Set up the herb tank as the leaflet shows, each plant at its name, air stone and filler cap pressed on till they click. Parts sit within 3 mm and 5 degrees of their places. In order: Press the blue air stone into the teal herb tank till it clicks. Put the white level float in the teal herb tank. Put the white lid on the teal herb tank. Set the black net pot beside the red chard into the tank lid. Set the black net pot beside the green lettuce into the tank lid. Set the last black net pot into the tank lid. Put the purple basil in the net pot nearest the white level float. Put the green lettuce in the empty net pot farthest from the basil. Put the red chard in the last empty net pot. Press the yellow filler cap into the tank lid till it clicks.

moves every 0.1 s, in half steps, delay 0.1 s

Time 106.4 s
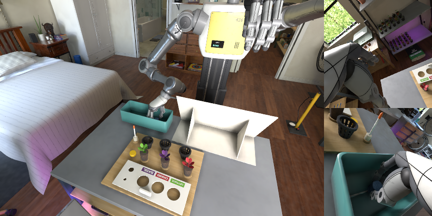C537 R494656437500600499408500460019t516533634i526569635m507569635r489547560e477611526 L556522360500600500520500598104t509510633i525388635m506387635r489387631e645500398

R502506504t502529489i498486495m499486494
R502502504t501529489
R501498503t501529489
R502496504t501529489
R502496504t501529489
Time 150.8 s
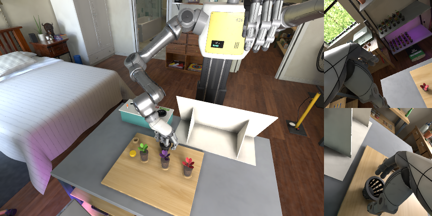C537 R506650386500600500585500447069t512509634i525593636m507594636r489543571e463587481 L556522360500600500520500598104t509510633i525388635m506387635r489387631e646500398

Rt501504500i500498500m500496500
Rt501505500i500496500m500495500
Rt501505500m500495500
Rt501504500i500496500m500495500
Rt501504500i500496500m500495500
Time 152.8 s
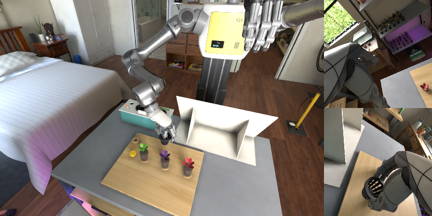C537 R505636387500600500579500439049t513516634i525582635m507582635r489544564e459583484 L556522360500600500520500598104t509510633i525388635m506387635r489387631e646500398

R476426576500534500500t500512498r500501498
R469446591500534500500t500512499
R463468601501534498500t500512499r500502499
R463486606503534499500t500512499
R462496608503534499500t500512498
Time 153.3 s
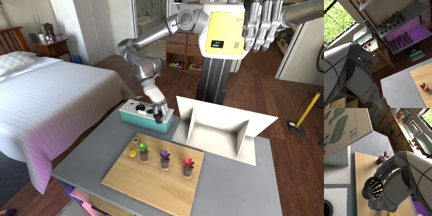C537 R497621409500600499556499417049t513516634i525582635m507582635r489546561e449574507 L556522360500600500520500598104t509510633i525388635m506387635r489387631e646500398

R462502608502534501500t500512498
R462508608502534501500t500512498
R465514602502534501500t500512499
R472524583502528501500t500512499
R483532553502518501500t500512499
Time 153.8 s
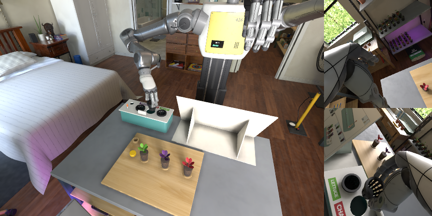C537 R487622435500600499529499404049t513516634i525582635m507582635r489547560e448566539 L556522360500600500520500598104t509510633i525388635m506387635r489387631e646500398

R493530524502508501500t500512498
R498516508t500512498i500495499
R501504503t500512498
Rt500512499
Rt500512499
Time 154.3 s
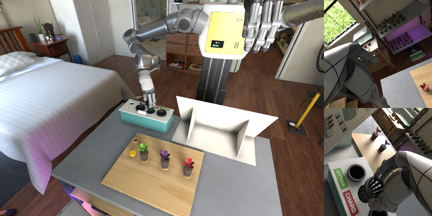C537 R485627439500600500523500403049t513517634i526582635m507583635r489547560e451569547 L556522359500600500520500598104t509510633i525388635m506387635r489387631e646500398

Rt500512499
R502498504500502500500t500512499
Rt500512498
R503498502500500500500t500512498
Rt500512498
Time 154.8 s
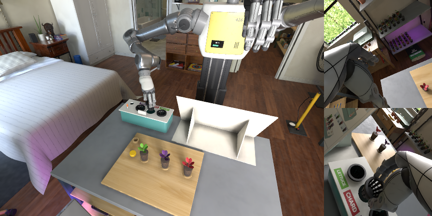C537 R485627440500600500523500403049t513517634i526582635m507583635r489547560e451569547 L556522360500600500520500598104t509510633i525388635m506387635r489387631e646500398

Rt500512499
Rt500512499
R502500501t500512499
R501514498t500512498
R500528496t500512498
R501540498t500512498
R502542501t500512499
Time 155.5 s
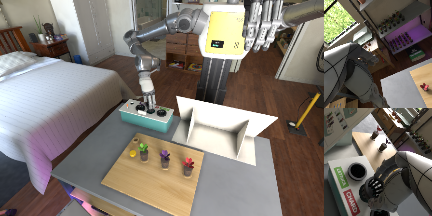C537 R485630439500600500523500403049t513517634i526582635m507583635r489547560e452571547 L556522360500600500520500598104t509510633i525388635m506387635r489387631e646500398

R502536501t500512499
R503524502t500509499i499496500m500495499
R503512502t500503500i500499500m500498500
Rt500500499i500501500m500501500
R502498501t500499500
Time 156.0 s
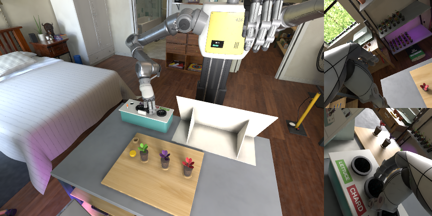C537 R485639439500600500523500403050t513516634i526582635m507583636r489547560e455577547 L556522360500600500520500598104t509510633i525388635m506387635r489387631e646500398

Ri500501500m500501500
Rt500499500i500501500m500501500
Rt500498500i500503500m500503500
Rt499496500i500506500m500507500r500499503
Rm500507500r500497506
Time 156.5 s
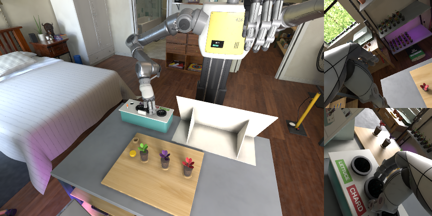C537 R485639439500600500523500403055t512513634i526584635m507585635r489547560e455577547 L556522360500600500520500598104t509510633i525388635m506387635r489387631e646500398

Rt500499500m499506500r500497507
Rt500501500r500498507
Rm499500500
Rm500498500r500500503
hold
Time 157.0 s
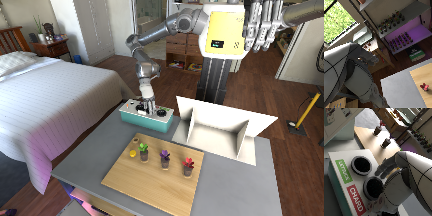C537 R485639439500600500523500403063t512511634i526589635m506592635r489543570e455577547 L556522360500600500520500598104t509510633i525388635m506387635r489387631e646500398

Rm501498500
R503494502
R503476502500498500500m500499500
R503454495500494500500
R509438468500484500500
R519432439500476500500m500501500
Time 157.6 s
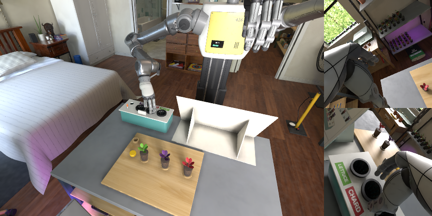C537 R485634438500600500525500403062t512512634i526589635m507590635r489543571e452573546 L556522360500600500520500598104t509510633i525388635m506387635r489387631e646500398

R526444413500472500500i500501500
R529460396500472500500e483504379
R532474391500472500500e498522373
R533484392498472499500t500499500e508526372
R532490391498470499500e517524373
